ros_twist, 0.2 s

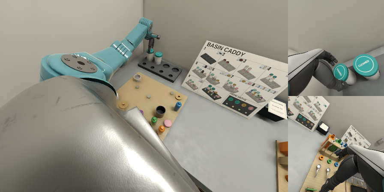R 461 -371 201, 1 0 -100, 100 0 1, 96, tips 15 -12 123, 21 106 124, 4 106 125. L 574 651 114, 0 0 -100, -77 -64 0, 69, tips 15 -5 124, 22 -89 126, 4 -89 126. Base. Camera 106 59 538, 32 47 -82, 83 -56 0

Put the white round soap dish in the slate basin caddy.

right_twist: {linear: {x: 0.000, y: 0.000, z: 0.000}, angular: {x: 0.00, y: 0.00, z: 0.00}}
right_gripper: {position: 0.096}
right_thumb: {thumb_x: 0.000, thumb_y: 0.000, thumb_z: 0.000}
right_index: {index_x: 0.000, index_y: 0.000, index_z: 0.000}
right_middle: {middle_x: 0.000, middle_y: 0.000, middle_z: 0.000}
left_twist: {linear: {x: -0.007, y: -0.025, z: 0.063}, angular: {x: 0.00, y: 0.00, z: -0.26}}
left_gripper: {position: 0.065}
left_thumb: {thumb_x: 0.002, thumb_y: -0.024, thumb_z: 0.000}
left_index: {index_x: -0.002, index_y: 0.010, index_z: 0.000}
left_middle: {middle_x: 0.002, middle_y: 0.010, middle_z: 0.000}
cmd_vel: {linear: {x: 0.000, y: 0.000}, angular: {z: 0.00}}
